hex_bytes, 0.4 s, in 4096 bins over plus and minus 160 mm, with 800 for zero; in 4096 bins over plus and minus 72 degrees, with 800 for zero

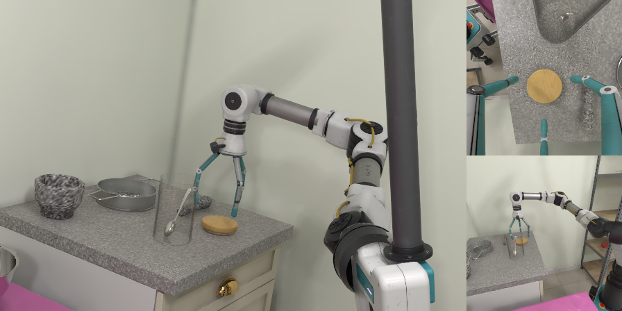R 67 638 2018, 0 100 0, -43 0 90, 126, tips 0 -69 200, 60 35 200, -60 35 199. Base. Camera 713, 4 24 97, 99 -15 0

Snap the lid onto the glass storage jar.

80C80B9D07FC80B7F346F800800800800800800800800800800800800
